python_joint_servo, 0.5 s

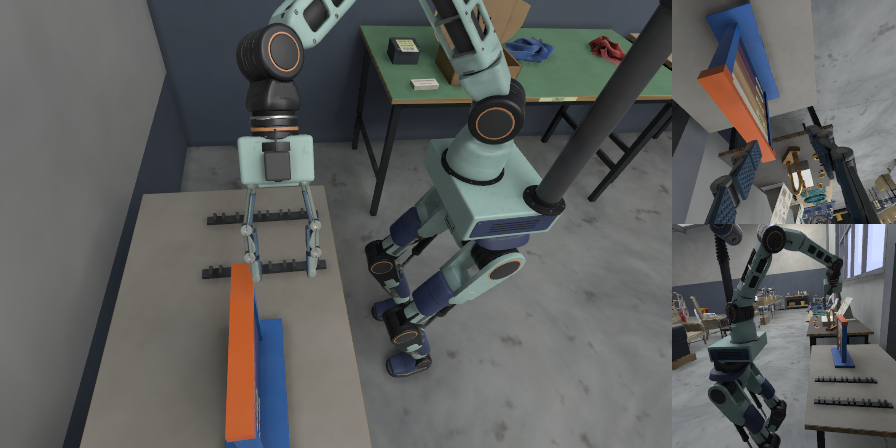R joints 31 38 68 97 -5 48 -59, 504 297 381, 2 58 -82, -100 4 0, 66. Torso joints 367. Base. Camera 519 610 838, -17 -63 -76, -98 18 7
arm.servo_j([0.538, 0.663, 1.181, 1.689, -0.094, 0.842, -1.031])
arm.gripper.move(0.066)
torso.move(0.367)
base.move(0.000, 0.000, 0.000)

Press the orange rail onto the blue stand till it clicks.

finish()
